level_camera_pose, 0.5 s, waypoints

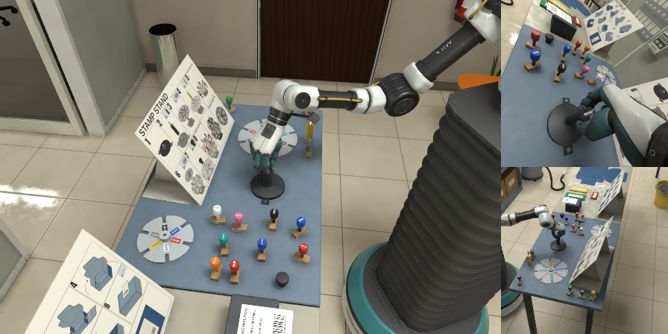R 43 797 797, 0 100 0, -63 0 -78, 20, tips 15 31 124, 24 65 126, 6 66 126, -10 40 66, -21 39 59. Base. Camera 888, -1 71 71, 100 1 0
R511699449500600500437500422020t500500500i500500500m500500500r500500500l500500500 B500500500

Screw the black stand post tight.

R511699449500600500401500516002t502527490i497484495m499483493r500500495l501501496
